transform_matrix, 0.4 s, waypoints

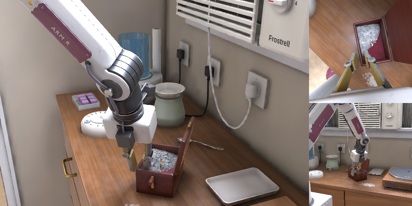R 589 -28 61, 22 31 -93, 81 -58 0, 24. Camera 374 -711 527, 32 86 -40, 94 -35 0
matrix: 0.540 0.813 0.220 0.589 0.753 -0.583 0.306 -0.028 0.377 0.000 -0.926 0.061; gripper: 0.024

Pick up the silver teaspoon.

matrix: 0.468 0.858 0.212 0.597 0.816 -0.512 0.270 -0.019 0.340 0.047 -0.939 0.101
